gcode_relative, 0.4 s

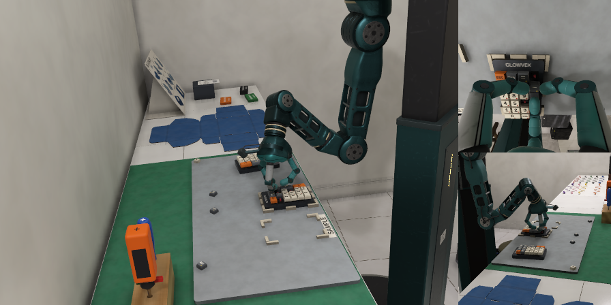R 219 257 44, 0 0 -100, 29 -96 0, 20, tips 0 -19 136, 16 9 136, -16 9 136. Base. Camera -482 1188 663, 63 -67 -39, -75 -65 -9

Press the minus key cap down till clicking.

G91 G1 X-0.8 Y0.7 Z-0.1 A0.0 B0.0 C0.0 S5.7
M100 (thumb) 0.0 3.8 0.0
M100 (index) -1.9 -0.6 0.3
M100 (middle) 3.3 -1.9 0.1
